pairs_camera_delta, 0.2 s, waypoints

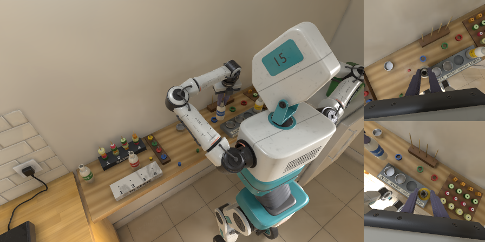R 473 -169 1226, -27 52 81, 54 -62 57, 39. L 219 -100 1143, -2 50 86, 97 -19 13, 22. Base. Camera 921, -4 -70 -71

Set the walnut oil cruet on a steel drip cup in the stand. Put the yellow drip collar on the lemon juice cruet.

R: position x=+0 y=+0 z=+0 rotation rx=+0.0 ry=-0.1 rz=+0.0 grip=-39 | L: position x=+51 y=-7 z=+11 rotation rx=+0.5 ry=+3.4 rz=+2.9 grip=-22 | base forward=+0 left=+0 turn_left=+0.0
